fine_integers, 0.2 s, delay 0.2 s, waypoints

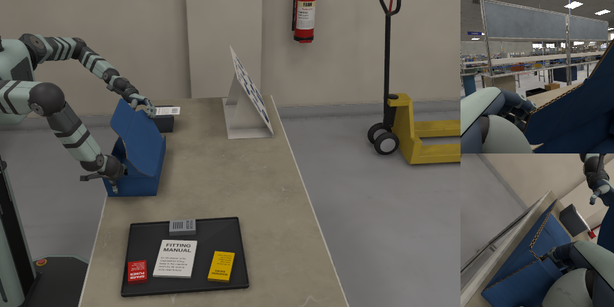R 434 -129 35, -1 18 -98, -2 98 18, 44, tips 13 12 104, 18 68 105, 3 69 106, -11 67 103. L 478 154 156, 10 -81 -58, -93 13 -34, 50, tips 12 -8 104, 18 -71 105, 3 -70 105, -10 -72 102. Base. Camera 863 -1531 975, -3 86 -50, 100 2 -1
43351,-12946,3483,388,-31186,-2889,4389,1261,1178,10433,1803,6771,10533,334,6884,10572,-1066,6703,10253,47805,15450,15599,14467,-19906,11024,5014,1250,-782,10411,1764,-7077,10548,339,-7035,10536,-1037,-7162,10214,0,0,0

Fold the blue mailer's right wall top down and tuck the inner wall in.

43353,-13086,3293,377,-30954,-4522,2781,1300,2136,10347,1765,6180,10525,332,6492,10448,-1055,6372,10219,47756,15522,15542,14466,-19907,11031,4983,1256,-781,10412,1761,-7059,10547,337,-7056,10516,-1035,-7077,10215,-16,14,-10
